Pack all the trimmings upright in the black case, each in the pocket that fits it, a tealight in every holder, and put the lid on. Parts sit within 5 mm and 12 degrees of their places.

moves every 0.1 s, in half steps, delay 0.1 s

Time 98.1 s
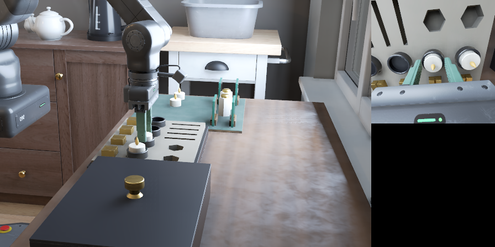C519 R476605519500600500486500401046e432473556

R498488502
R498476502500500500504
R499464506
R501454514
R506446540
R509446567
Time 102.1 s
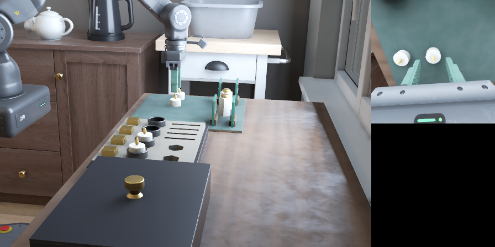C519 R492604629500600500486500401050e432475619

R498542498
R498542498
R498530498
hold
R498500498
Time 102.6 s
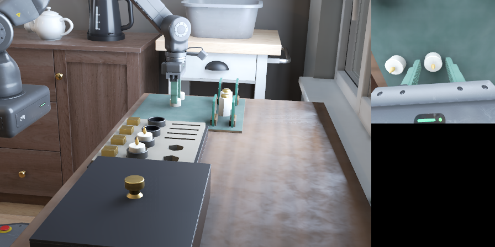C519 R492614629500600500486500401050e437481621

R498498498500500500484
hold
hold
hold
hold
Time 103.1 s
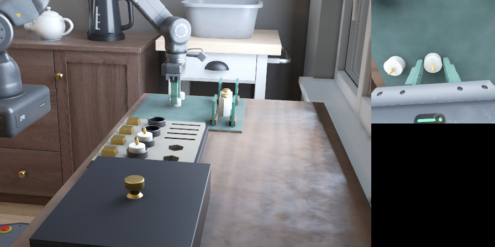C519 R492614629500600499486500401036e437481621

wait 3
R497482494
R497466486
R492454463
R488450439
R486452419
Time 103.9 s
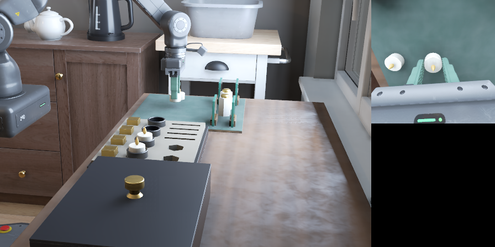C519 R492608625500600500486500401036e434477618

R485460407
R484468401
R482474401
R482478399
R482480399
